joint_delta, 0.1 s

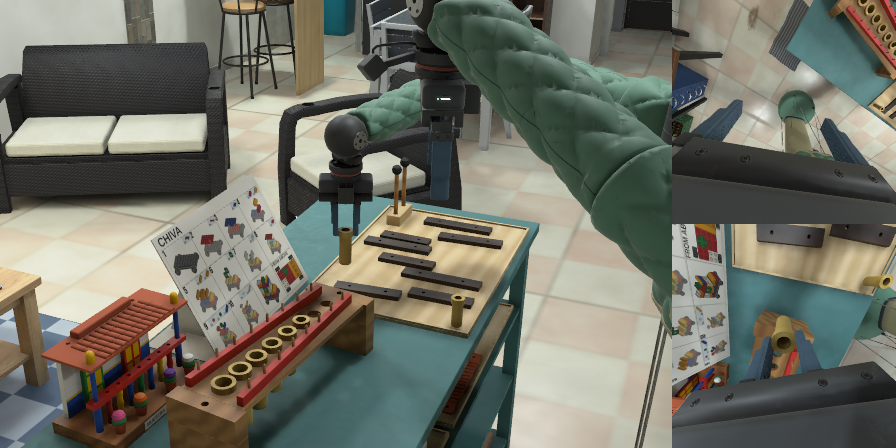R joints 95 60 -102 108 90 -82 135, 741 -352 251, 0 -1 -100, -100 -6 0, 31. L joints 120 62 -85 116 -63 110 -120, 590 317 636, 0 0 -100, 0 -100 0, 110. Torso joints 784. Base. Camera 644 1303 1003, 6 -91 -41, -100 -7 0

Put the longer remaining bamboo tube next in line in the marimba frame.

R494448513483505496534469 L496504498506496494500500 T507 B500500500
